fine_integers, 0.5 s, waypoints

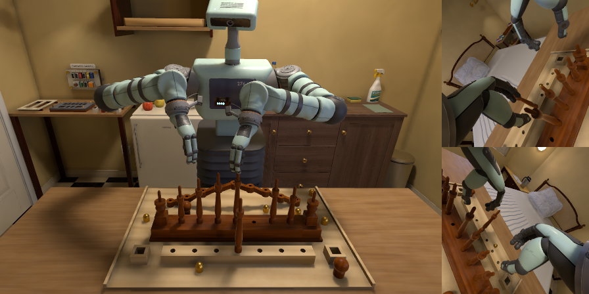R 534 -140 279, 0 0 -100, 94 34 0, 35, tips 13 16 105, 20 63 106, 5 63 106. L 541 -2 252, 2 1 -100, -94 34 -1, 34, tips 13 -16 105, 20 -63 105, 5 -63 105. Base. Camera 1186 -63 611, -91 1 -42, 1 100 1
53394,-13998,27903,-18039,-25703,-19,3521,1271,1565,10480,1997,6350,10591,538,6341,10552,54088,-240,25220,-17905,25597,-86,3449,1294,-1595,10455,2010,-6307,10524,510,-6300,10537,0,0,0

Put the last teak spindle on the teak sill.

53433,-14015,27880,-18037,-25701,-16,3528,1284,1591,10481,1994,6357,10589,535,6348,10548,62277,-262,24746,-17945,25656,15,3465,1312,-1567,10464,2006,-6322,10521,506,-6280,10481,-13,13,0
